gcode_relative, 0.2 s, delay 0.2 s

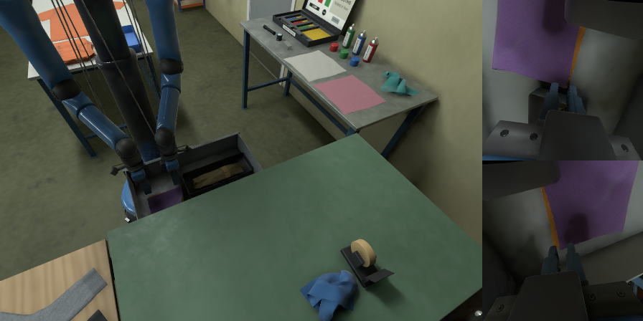R 417 -57 63, 29 4 -96, 96 -5 28, 16. L 421 69 64, 29 -6 -96, -96 1 -29, 16. Base. Camera 1115 55 1007, -56 27 -78, 42 91 2

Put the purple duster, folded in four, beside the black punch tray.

T1 G91 G1 X0.4 Y-1.6 Z10.4 A-0.4 B0.5 C0.9 S15.7
T2 G91 G1 X-0.3 Y1.9 Z10.5 A0.0 B0.1 C0.6 S15.7
